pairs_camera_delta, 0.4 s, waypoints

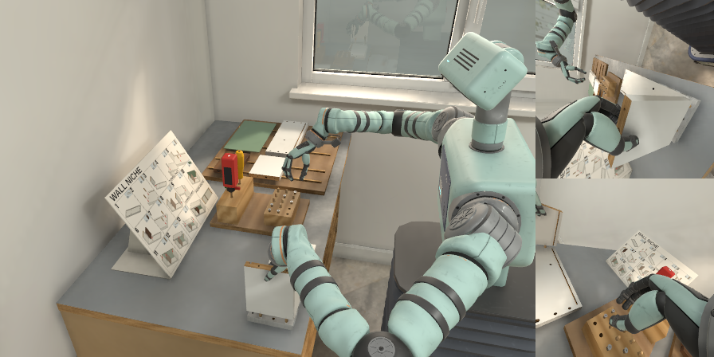R 89 -5 1377, -5 96 29, -98 1 -19, 19, tips 13 23 105, 20 55 105, 5 56 105. L 5 227 1053, -47 72 51, -32 40 -86, 14, tips 13 -26 104, 20 -53 105, 5 -52 105. Base. Camera 912, -2 -85 -52

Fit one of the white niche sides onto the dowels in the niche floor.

R: position x=+0 y=+0 z=+0 rotation rx=-0.1 ry=+0.0 rz=+0.0 grip=+1 thumb thumb_x=+0 thumb_y=+0 thumb_z=+0 | L: position x=+0 y=+2 z=-3 grip=-14 thumb thumb_x=+1 thumb_y=-9 thumb_z=-2 index index_x=-2 index_y=+6 index_z=-2 middle middle_x=+0 middle_y=+6 middle_z=-3 | base forward=+0 left=+0 turn_left=+0.0
